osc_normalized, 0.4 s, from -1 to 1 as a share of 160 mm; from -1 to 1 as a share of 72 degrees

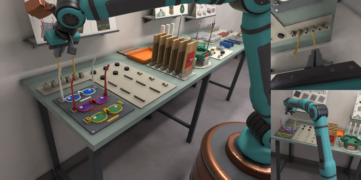R 983 -33 907, 46 -40 -79, 65 76 0, 4. Camera 669 658 1173, 0 -86 -51, -100 -4 6

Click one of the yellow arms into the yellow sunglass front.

[-0.296, 0.165, 0.065, 0.000, 0.000, 0.000, 1.00]
